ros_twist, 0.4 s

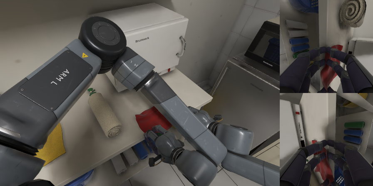R 556 -79 15, 57 57 -59, -42 -41 -81, 0, tips 22 -5 176, 22 10 177, -22 11 177, -22 -9 177. L 430 43 8, 58 58 -58, 41 41 81, 0, tips 22 7 177, 22 -8 178, -22 -9 178, -22 8 178. Head 14 47. Camera 126 18 606, 66 17 -73, 25 -97 0

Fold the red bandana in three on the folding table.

right_twist: {linear: {x: 0.013, y: 0.004, z: 0.060}, angular: {x: -0.10, y: 0.11, z: -0.01}}
right_gripper: {position: 0.000}
right_thumb: {thumb_x: 0.000, thumb_y: 0.000, thumb_z: 0.000}
right_index: {index_x: 0.000, index_y: 0.000, index_z: 0.000}
right_middle: {middle_x: 0.000, middle_y: 0.000, middle_z: 0.000}
right_ring: {ring_x: 0.000, ring_y: 0.000, ring_z: 0.000}
left_twist: {linear: {x: 0.008, y: 0.012, z: 0.070}, angular: {x: -0.10, y: 0.11, z: 0.01}}
left_gripper: {position: 0.000}
left_thumb: {thumb_x: 0.000, thumb_y: 0.000, thumb_z: 0.000}
left_index: {index_x: 0.000, index_y: 0.000, index_z: 0.000}
left_middle: {middle_x: 0.000, middle_y: 0.000, middle_z: 0.000}
left_ring: {ring_x: 0.000, ring_y: 0.000, ring_z: 0.000}
head: {pan: 0.00, tilt: 0.00}
